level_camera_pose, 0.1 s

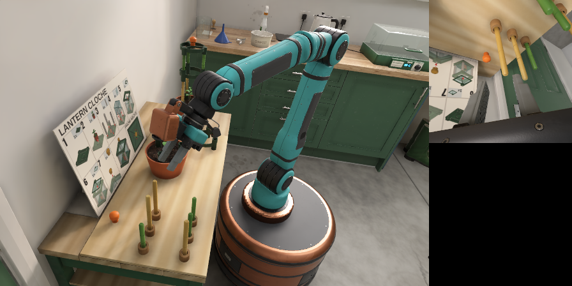R -79 475 559, -47 79 -39, 63 -1 -77, 36. Camera 675, 6 58 81, 100 -10 0
R480619390453579461563499423036

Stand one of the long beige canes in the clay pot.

R479622386452577458566500425036
